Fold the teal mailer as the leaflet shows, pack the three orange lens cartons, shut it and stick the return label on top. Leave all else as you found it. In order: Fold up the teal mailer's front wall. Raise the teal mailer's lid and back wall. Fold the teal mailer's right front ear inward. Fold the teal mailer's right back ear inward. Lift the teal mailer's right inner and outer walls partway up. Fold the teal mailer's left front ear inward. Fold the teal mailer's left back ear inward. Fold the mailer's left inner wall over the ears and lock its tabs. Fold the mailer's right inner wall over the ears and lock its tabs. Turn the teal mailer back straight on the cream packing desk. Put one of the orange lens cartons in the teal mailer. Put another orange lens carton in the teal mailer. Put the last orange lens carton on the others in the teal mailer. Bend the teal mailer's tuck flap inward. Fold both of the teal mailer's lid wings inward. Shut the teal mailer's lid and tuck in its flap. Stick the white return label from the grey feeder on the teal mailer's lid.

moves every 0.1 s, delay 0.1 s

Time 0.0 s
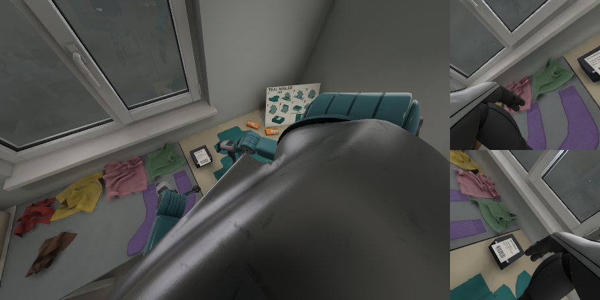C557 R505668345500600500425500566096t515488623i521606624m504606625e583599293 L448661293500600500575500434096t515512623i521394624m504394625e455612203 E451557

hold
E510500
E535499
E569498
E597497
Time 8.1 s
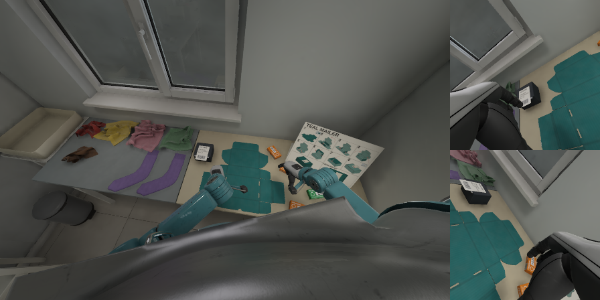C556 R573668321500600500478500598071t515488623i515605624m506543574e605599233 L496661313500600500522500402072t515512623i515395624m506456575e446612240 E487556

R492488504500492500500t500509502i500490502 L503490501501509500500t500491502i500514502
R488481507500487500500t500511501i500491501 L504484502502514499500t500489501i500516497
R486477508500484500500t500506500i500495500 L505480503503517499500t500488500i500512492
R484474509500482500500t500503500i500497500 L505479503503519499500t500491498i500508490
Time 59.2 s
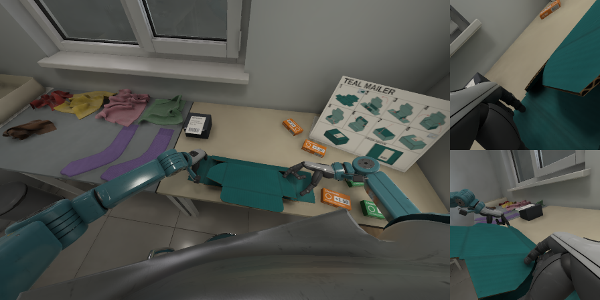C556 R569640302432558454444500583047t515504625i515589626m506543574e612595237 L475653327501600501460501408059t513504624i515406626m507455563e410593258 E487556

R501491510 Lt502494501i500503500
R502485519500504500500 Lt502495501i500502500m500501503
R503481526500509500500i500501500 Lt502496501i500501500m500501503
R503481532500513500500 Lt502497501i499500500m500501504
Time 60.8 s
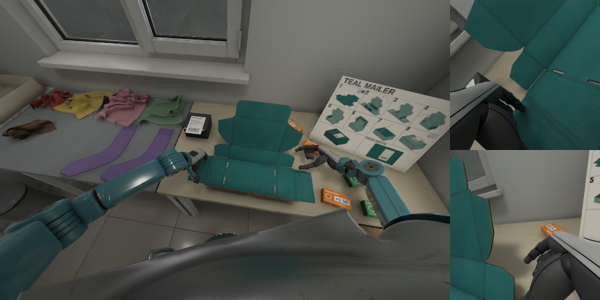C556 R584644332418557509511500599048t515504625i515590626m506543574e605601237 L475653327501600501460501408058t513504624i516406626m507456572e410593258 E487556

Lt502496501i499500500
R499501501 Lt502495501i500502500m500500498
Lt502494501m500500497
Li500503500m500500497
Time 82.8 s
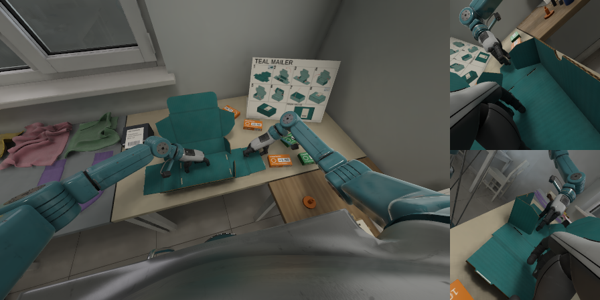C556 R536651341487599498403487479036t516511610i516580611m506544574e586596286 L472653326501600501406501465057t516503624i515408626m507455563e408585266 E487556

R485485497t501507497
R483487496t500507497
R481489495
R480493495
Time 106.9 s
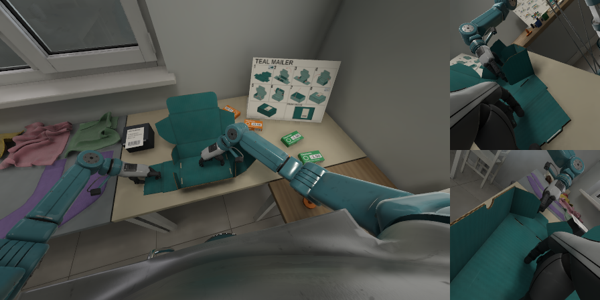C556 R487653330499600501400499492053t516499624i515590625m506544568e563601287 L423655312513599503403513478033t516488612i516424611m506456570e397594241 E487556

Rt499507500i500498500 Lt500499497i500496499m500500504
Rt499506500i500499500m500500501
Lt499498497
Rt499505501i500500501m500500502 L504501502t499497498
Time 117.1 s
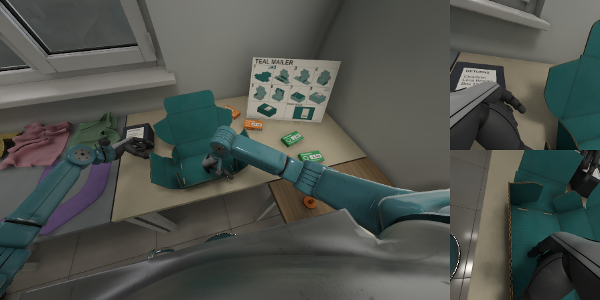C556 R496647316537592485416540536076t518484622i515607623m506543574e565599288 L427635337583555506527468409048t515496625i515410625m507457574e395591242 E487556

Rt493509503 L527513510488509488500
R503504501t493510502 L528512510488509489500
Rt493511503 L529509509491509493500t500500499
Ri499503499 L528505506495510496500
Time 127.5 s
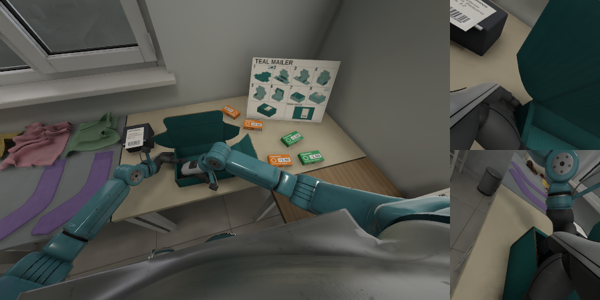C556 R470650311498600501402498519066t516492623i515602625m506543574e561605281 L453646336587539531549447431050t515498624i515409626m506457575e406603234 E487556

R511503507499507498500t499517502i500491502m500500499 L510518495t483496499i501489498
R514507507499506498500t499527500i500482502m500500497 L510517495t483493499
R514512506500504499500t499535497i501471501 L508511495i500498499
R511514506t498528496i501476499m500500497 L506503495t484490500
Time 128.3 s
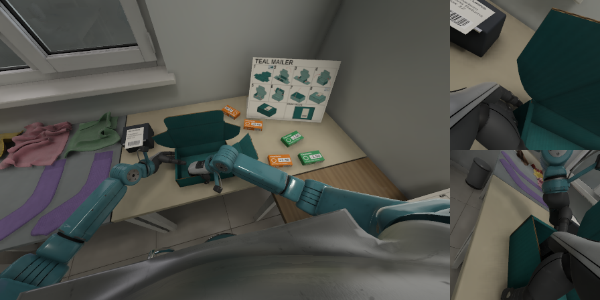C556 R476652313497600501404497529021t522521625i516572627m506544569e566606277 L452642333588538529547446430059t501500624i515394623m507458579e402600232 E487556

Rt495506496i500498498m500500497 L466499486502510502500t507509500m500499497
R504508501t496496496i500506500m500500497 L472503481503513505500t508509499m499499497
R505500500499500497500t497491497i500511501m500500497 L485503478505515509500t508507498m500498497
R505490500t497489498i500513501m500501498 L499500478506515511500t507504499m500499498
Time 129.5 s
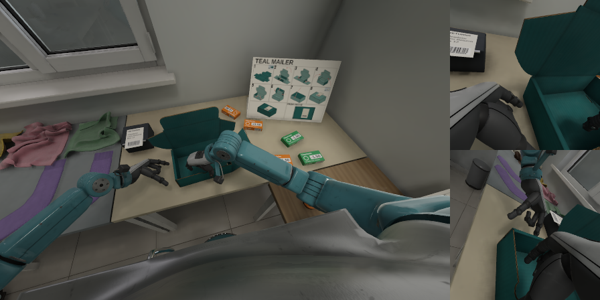C556 R478637313501600500405501530049t515503624i515590625m506543574e567604281 L443642314580560501526467409072t515512623i515394623m506457574e388590223 E487556

R500501500
R500500500 L500500500
R500497500 L498498499501501501500
R501490500 L495494498502504503500
R501485500500501499500 L496491496503508506500
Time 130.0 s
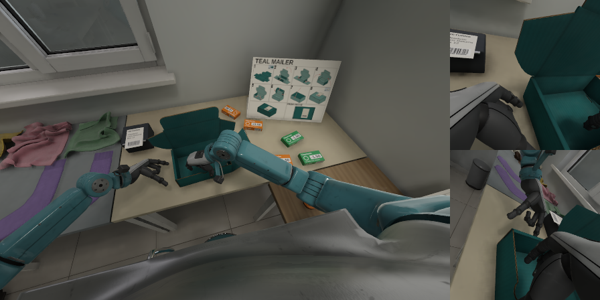C556 R478636313501600500405501530049t515503624i515590625m506543574e567604281 L442641314579561501525469408072t515512623i515394623m506457574e388590223 E487556

R501483500 L501489494504511508500
R504484501499501500500 L506489494505514510500
R509488504497504502500 L508488496505515510500
R517491507495507503500 L509487498505516510500
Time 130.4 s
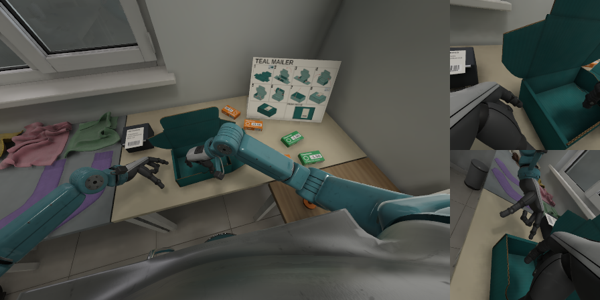C556 R480629314500600498406501533049t515503624i515590625m506543574e567602283 L443637311569572491510478403072t515512623i515394623m506457574e385586225 E487556

R524490510493510504500 L509487499505516510500
R529488512492513506500 L509486499505516510500
R531487513492514506500 L509486499505515510500
R532486514492514506500 L510486500505515510500
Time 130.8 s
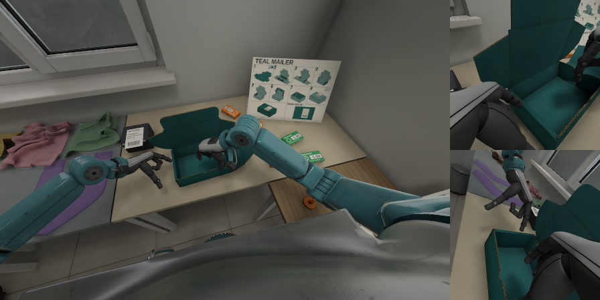C556 R491624318491599488413498549049t515503624i515590625m506543574e577602281 L446631310555582483491485402072t515512623i515394623m506457574e384584230 E487556

R531486514492513506500 L511487500505515510500
R531487513492513506500 L513488499504515510500
R532487513492514506500 L514489499503515511500
R532487513491514506500 L516491499503515512500
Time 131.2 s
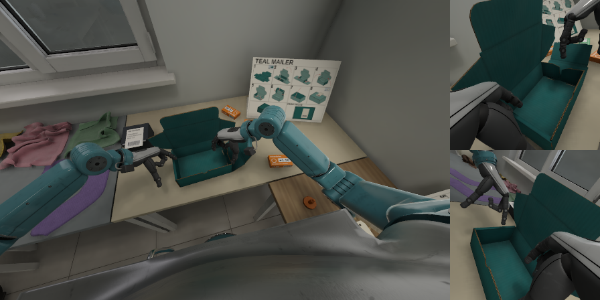C556 R504618323479596480424497565049t515503624i515590625m506543574e587601278 L450627310537590478471488405072t515512623i515394623m506457574e385582237 E487556

R531487513492513506500 L519493500502514513500
R527489511493512505500 L522496500501512514500
R520492508495509504500 L524499499500511516500
R513495505496506503500 L527501499499510516500
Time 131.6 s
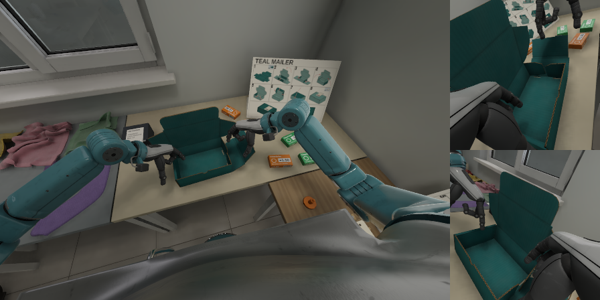C556 R515613328468591475437499577049t515503624i515590625m506543574e594599275 L458625309513596475457483411072t515512623i515394623m506457574e391583248 E487556

L528502500499510516500
L527508500498509516500
L525517501496509516500
L520527502494507513500
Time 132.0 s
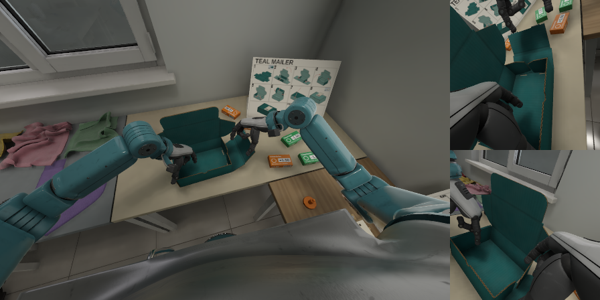C556 R516612328466590474439500579049t515503624i515590625m506543574e594599275 L467627309490596472452471417072t515512623i515394623m506457574e400584258 E487556

L511536503494505509500
R500500500 L504539502495503504500
L501535501
L500527500500500500500
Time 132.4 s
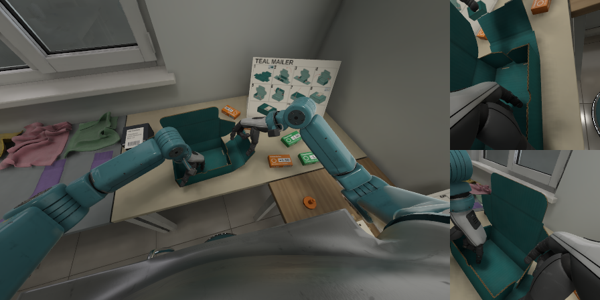C556 R516612328466591474439500579049t515503624i515590625m506543574e594599275 L471643310478591465450459424072t515512623i515394623m506457574e412588264 E487556

L500518500501501500500
L499510501501504500500
L497504502500508500500
L495504502499511500500
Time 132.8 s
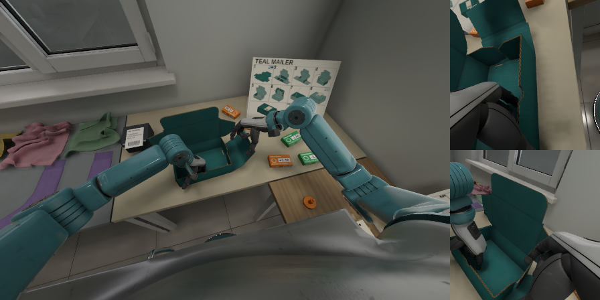C556 R516612328466591474439500579049t515503624i515590625m506543574e594599275 L471648311476592468446460426071t515512623i515396624m506457574e412589264 E487556

L495504502499511501500
L496504501499508501500i501497499
hold
Li501496499
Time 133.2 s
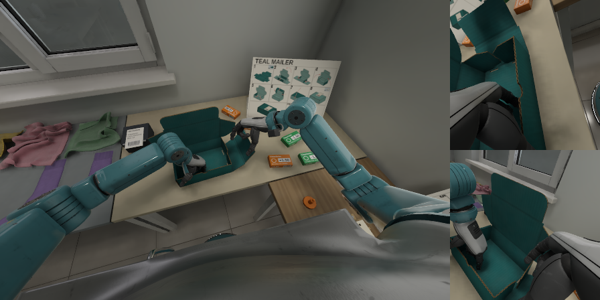C556 R516612328466591474439500579049t515503624i515590625m506543574e594599275 L470648312473592472437461433071t515512623i515396624m506457574e411588264 E487556

hold
Li502496498
hold
Li502497498
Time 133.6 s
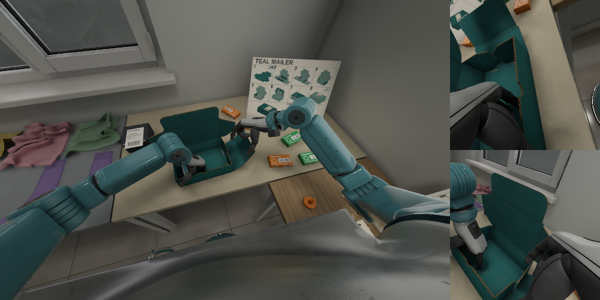C556 R516612328466591474439500579049t515503624i515590625m506543574e594599275 L470648312473592472437461433071t515512623i515396623m506457574e411588264 E487556

R500500500 L499503499i501499500
R501499499 Li501503502
Li501505503
Li501505502
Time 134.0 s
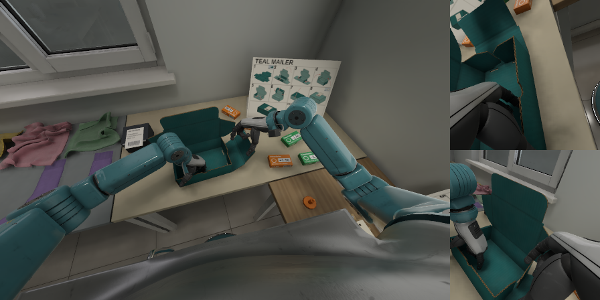C556 R517612328466591474439500579049t515503624i515590625m506543574e595599275 L470648312473592472437461432071t515512623i515397624m506457574e411588264 E487556

Li501506501
Lt499500499
Lt499501498i501506501
Lt499502498
Lt499502499i501506502
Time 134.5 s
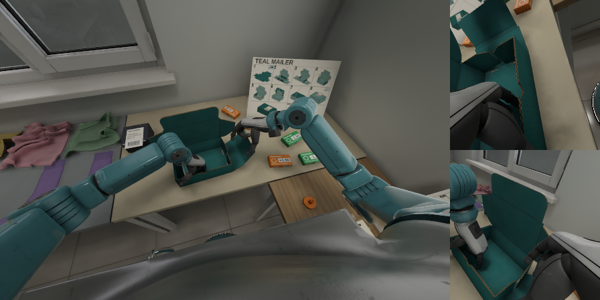C556 R517612328466591474439500579049t515503624i515590625m506543574e595599275 L470648312473592472437461433073t515517620i516400625m506457574e412588264 E487556

Li501507502
Li501508502
R499501503 Lt499500500i501508502
R498502512498503502500
R497504523496507505500
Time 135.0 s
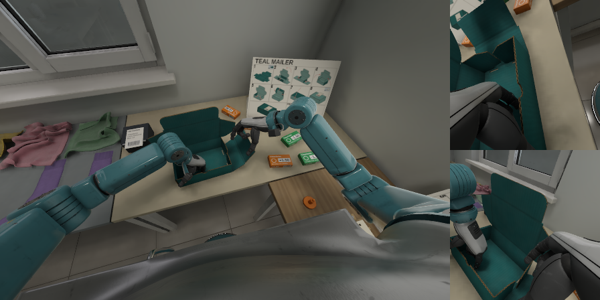C556 R516612329466590474439500579049t515503624i515590625m506543574e594599275 L470648312473592472437461433072t515517620i516405626m506457574e412588264 E487556

R495505534495510508500
R493506541494511510500 Li500503500
R491507542495509508500 Li500502500
R490506540498505504500 Li500501500
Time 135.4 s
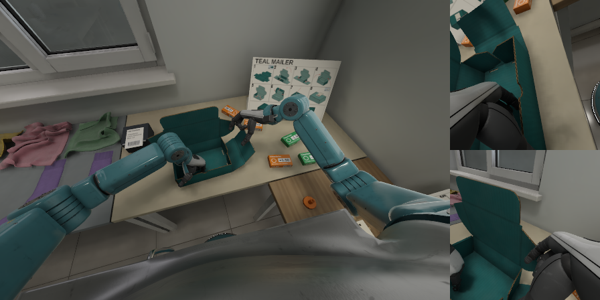C556 R513615345451583472451501587049t515503624i515590625m506543574e586599281 L470648312473592471437461433071t515517620i516407626m506457574e412588264 E487556

R489505538500502501500 Li500499500
R489505535
R490505530
R493503524
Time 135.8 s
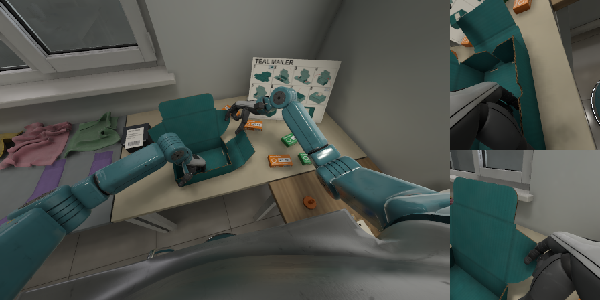C556 R509617360450582472452501588048t515503624i515589626m506543574e578595290 L470648312473592471437460433071t515517620i516406626m506457574e412588264 E487556

R499501513 Li500499500
R508500503 Li500498500
R524500499i500503499
R538501499500500500500i500503499 Li500497499
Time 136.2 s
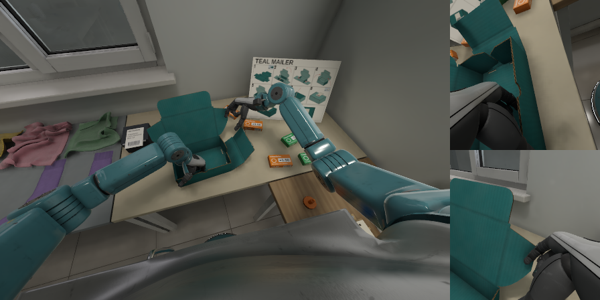C556 R510617362450582473452500588048t515503624i515589626m506543574e577594292 L470648312473592471437461433071t515517620i515406627m506457574e412588264 E487556

R544505502500495502500i500503500
R544511504500489503500i500501500 Li501496499
R537516507501484503500i500499500 Li501495499
R530519508501482503500 Lt500498502
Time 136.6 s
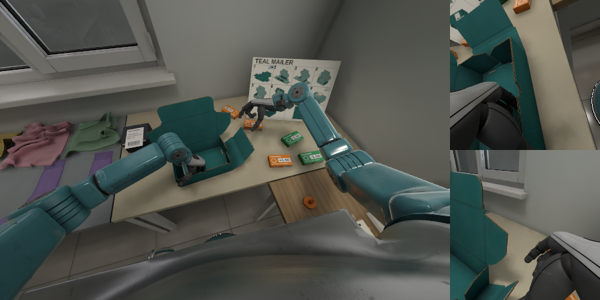C556 R530621364451581467441498581049t515503624i515591625m506543574e585591292 L469648312473592471438460433071t514517620i515405626m506457574e412588264 E487556

R524518508501483504500 Lt500497502
R521516508502484503500 Lt500497502
R518514507502486502500 Lt501497501i501495499
R513511504501490502500
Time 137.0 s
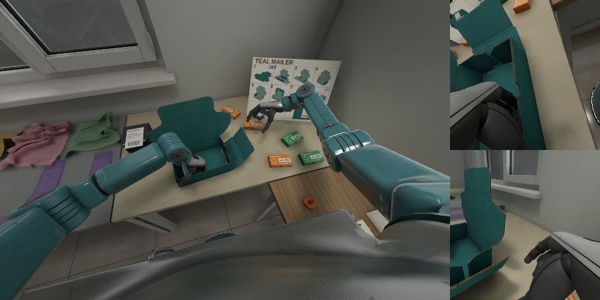C556 R539627367456579458424492565049t515503624i515590625m506543574e579579304 L469648312473592471438460433068t515513622i515405626m506457574e412588264 E487556

R508507501500494501500
hold
Lt500499501
Lt499499501
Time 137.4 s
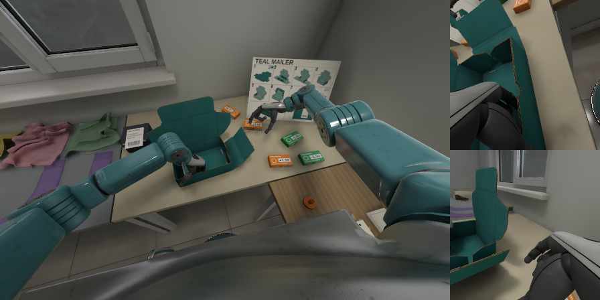C556 R541629366457579456421491561049t515503624i515590625m506543574e574569311 L469648312473592471438460433067t516512623i516405626m506457574e412588264 E487556

hold
hold
hold
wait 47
R498501500498504500500e509520488 L499497501499498501500
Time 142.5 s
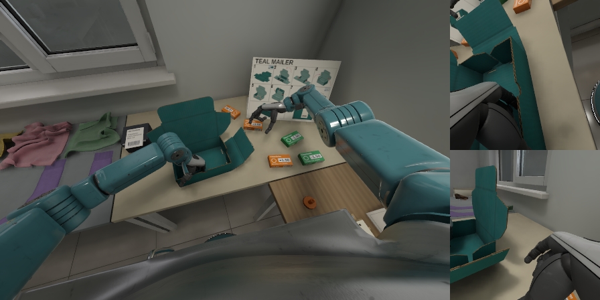C556 R541629367457579456421492561049t515503624i515590625m506543574e574569311 L469648312473592471438460433066t515512623i516405626m506457574e412588264 E487556

R496502499496508500500 L498493503499496501500
R494504498494512501500 L497495507499493500500i500496499
R492503497492515502500 L497500509499491500500i499495499
R491504497491517502500 L497508506500493500500i499494499
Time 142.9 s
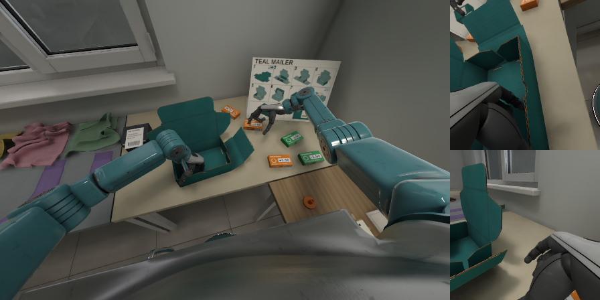C556 R538630366450575457432497573049t515503624i515590625m506543574e579582302 L468647314475591468444459428070t515512623i516398625m506457574e412588265 E487556

R491504497491518501500 L499512502
R490504497491518501500 L500509500
R490504497491518502500 Li500496499
R490505498491517502500 Li501494498
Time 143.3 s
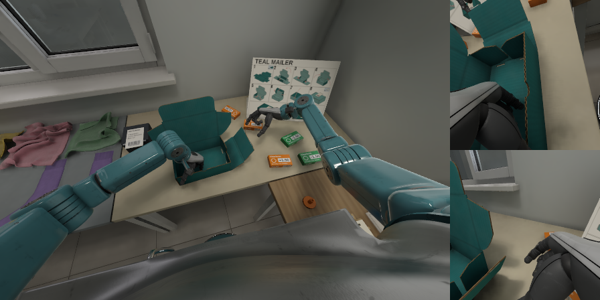C556 R534631365438569462453506588049t515503624i515590625m506543574e582592293 L469648315477592469445462426070t515513623i515399625m506457574e412588265 E487556

R490505498491517502500
R488505497490517501500 Li501492497
R486505496490517502500e503512484 Li501492497
R480505495489515503500e499511487 Li501491497
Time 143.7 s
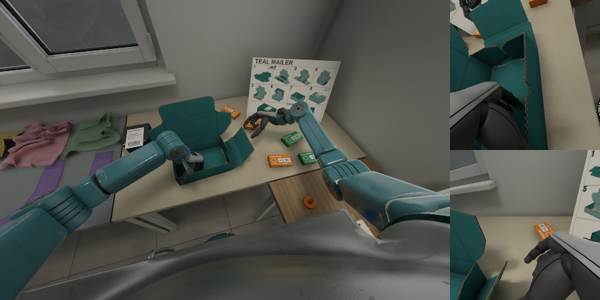C556 R529633364428562469475518595049t515503624i515590625m506543574e584598285 L469648315478593470445462425071t516513623i515398625m506457574e412588264 E487556

R475506493487513504500 Li501491497e502499504
R468506491485510505500 Li501490496
R465506489485508506500 Li501489496
R463507488485507506500 Lt499498500
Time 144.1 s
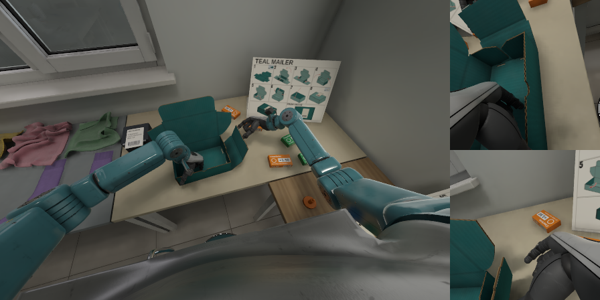C556 R518634360420553470487534593049t515503624i515590625m506543574e581600283 L469648315478593469445462425071t516513623i515398625m506457574e412588265 E487556

R464507489485507506500 Li501488495
R465505489487506505500 Li501487495
R467504489490505504500t500501500
R472502490494503503500 Li501486494
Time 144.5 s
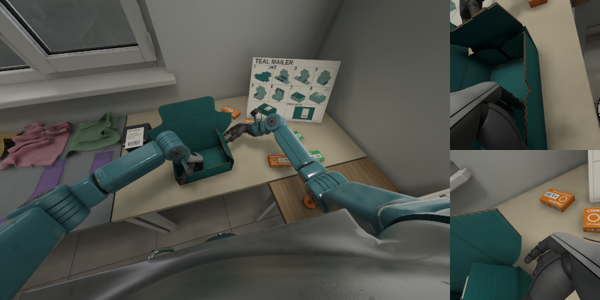C556 R501636354413539469493552585049t515503624i515590625m506543574e571604280 L468648315478593470445462425069t515511623i515397625m506457574e412588265 E487556

R477503491
R486509495 Lt499501500i501486494
R495517498i500499501 Lt500501500i501487494
R500520500 Lt500501500
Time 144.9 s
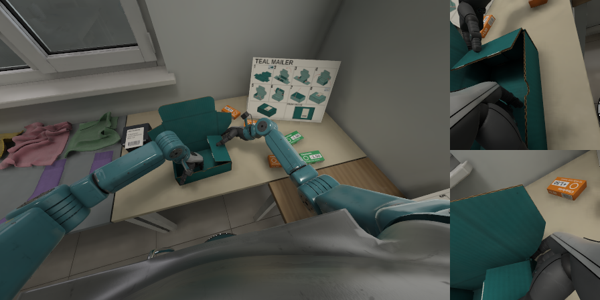C556 R495639352413537469492554584050t517502624i515591625m506543574e568605279 L468648315478593470445462425071t515512623i516395624m506457574e412588265 E487556

R501519501
R500516501
R498513500t496503500e501499502
R496511499e502498503 Li500487494
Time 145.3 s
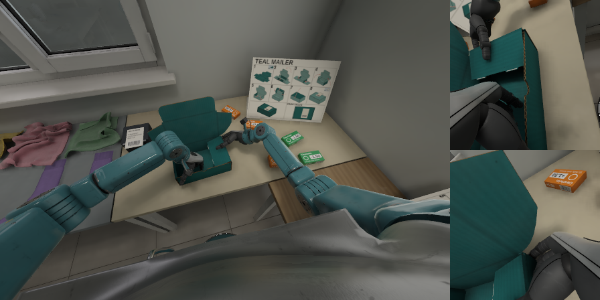C556 R494644352412537469492554584051t518501624i515590626m506543574e567605280 L468648315478593469445462425072t515513623i515395624m506457574e411588265 E487556

R495512498t495505500e501499502 Lt500499499
Rt493506500 Lt500499500
Rt492508500
R496509497t491509500
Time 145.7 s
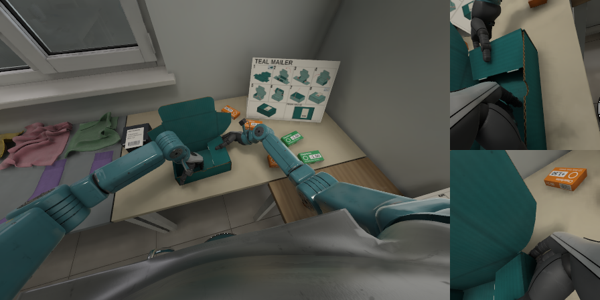C556 R494645352412537469493554584052t519499624i515590626m506543572e567604281 L468648315478593470445462425072t515512622i515393623m506457574e411588265 E487556

Rt491509500m500501503
Rt490509500 Li502490495
Rt489510500m500500504 Lt500501500i502491496
hold
